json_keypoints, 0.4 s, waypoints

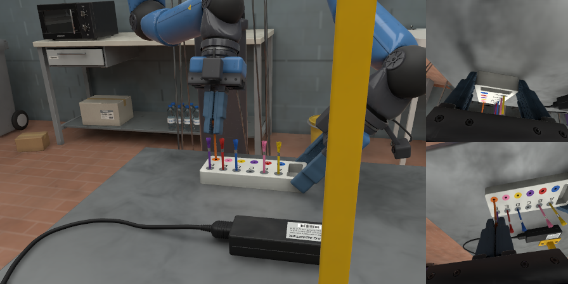R 488 -58 90, 41 -15 -90, 32 95 -1, 6. L 553 89 22, -21 -60 -77, 95 -33 0, 70. Camera 1131 -83 312, -93 3 -36, 5 100 -5
{"right": {"points": [439.2, -40.8, 197.9, 483.8, -70.8, 89.8, 492.3, -45.8, 89.6]}, "left": {"points": [577.6, 161.0, 114.2, 595.1, 73.9, 22.0, 510.4, 103.2, 21.7]}}

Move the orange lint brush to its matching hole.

{"right": {"points": [439.6, -40.7, 187.1, 485.0, -67.9, 78.9, 491.6, -48.5, 78.7]}, "left": {"points": [577.5, 161.0, 113.8, 588.7, 76.0, 21.7, 516.9, 100.9, 21.3]}}
